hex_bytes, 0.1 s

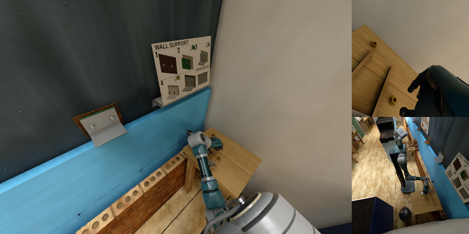R 238 639 438, 29 95 -7, 80 -20 56, 19, tips 15 23 124, 15 70 125, 6 43 74, -10 40 66, -22 39 60. Base. Head -32 40. Camera 1542, 0 64 76, 100 0 0

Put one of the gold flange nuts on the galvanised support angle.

7CD8708C38C28A889ACF2800800800800800800800800800800800800800800800800800800800800
